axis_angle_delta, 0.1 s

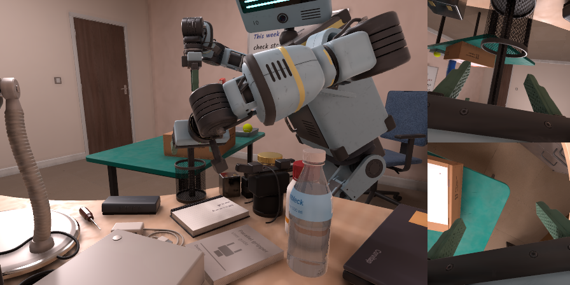R 497 35 287, 0 0 -100, 0 100 0, 110. L 523 386 144, 14 -84 -52, 99 16 1, 84. Camera 549 1017 292, -12 -97 -21, -99 12 -1

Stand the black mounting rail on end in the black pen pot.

right position: 0.0 0.0 0.0
left position: -0.5 3.0 3.2; gripper: 9.7
